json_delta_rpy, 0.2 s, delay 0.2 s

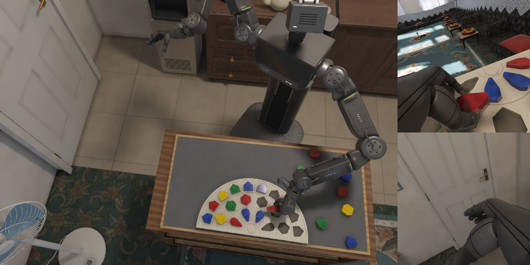R 395 -458 468, 84 -10 -53, -15 -99 -6, 81, tips 13 -10 103, 18 89 104, 3 90 105, -11 90 102, -24 88 86. L 570 306 84, 22 -36 -91, -84 -54 1, 18, tips 12 -17 104, 12 -59 105, 6 -37 53, -8 -35 48, -18 -34 43. Base. Camera 962 266 1570, -30 -28 -91, -60 80 -5

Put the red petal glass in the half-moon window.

{"right": {"position": {"x": 0.3, "y": -0.3, "z": -0.2}}, "left": {"position": {"x": 10.8, "y": 4.3, "z": -14.2}, "rotation": {"roll": -0.1, "pitch": 0.0, "yaw": 2.8}, "grip": 0.04}}
